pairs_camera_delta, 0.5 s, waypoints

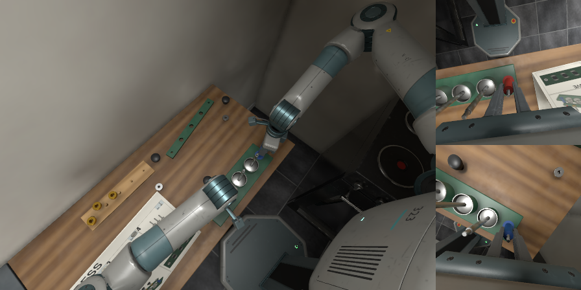R 181 18 882, -6 41 91, 32 -86 41, 24. L -9 224 775, -6 41 91, -68 65 -34, 24. Base. Camera 876, 6 -41 -91

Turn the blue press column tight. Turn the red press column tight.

R: position x=+0 y=-1 z=+0 rotation rx=-4.1 ry=+28.6 rz=+62.7 grip=-24 | L: position x=+0 y=+0 z=+0 rotation rx=-4.0 ry=+28.0 rz=+61.5 grip=-24
